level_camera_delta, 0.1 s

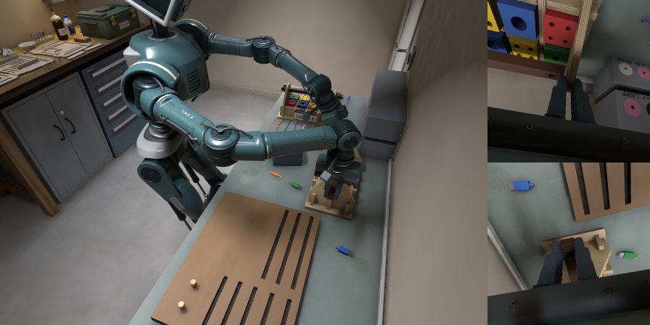R 234 631 592, 0 100 0, -92 0 39, 17. L 333 613 847, 49 85 -20, 38 -1 92, 8. Base. Camera 1599, -2 65 76, 100 3 0

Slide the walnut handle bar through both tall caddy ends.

R503500508501500500483 L499500499499500500492 B500500500
